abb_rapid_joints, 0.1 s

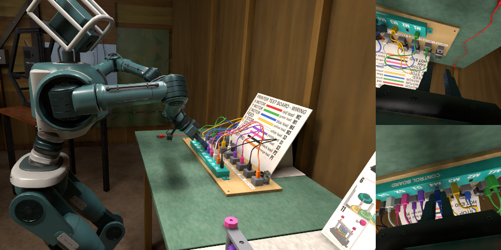R joints 98 4 -116 91 48 -68 105, 556 33 68, 71 -1 -70, 0 100 -1, 13. L joints 122 62 -119 127 58 -63 74, 501 248 197, 70 0 -71, 1 100 0, 26. Torso joints 335. Base. Camera 169 -1109 467, 25 93 -25, 97 -25 3
T_ROB_R: MoveAbsJ [97.6,4.2,-116.4,91.4,47.9,-68.2,104.8], vmax, fine, tool0;
T_ROB_R: g_MoveTo 13.0;
T_ROB_L: MoveAbsJ [122.1,62.4,-119.3,127.0,58.1,-62.8,73.7], vmax, fine, tool0;
T_ROB_L: g_MoveTo 26.0;
Set_torso [334.8];
Set_base [0.0,0.0,0.0];

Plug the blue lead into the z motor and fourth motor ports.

T_ROB_R: MoveAbsJ [96.1,4.1,-117.1,90.8,46.1,-67.6,105.8], vmax, fine, tool0;
T_ROB_R: g_MoveTo 0.0;
T_ROB_L: MoveAbsJ [122.0,62.3,-119.3,126.8,58.2,-62.7,73.6], vmax, fine, tool0;
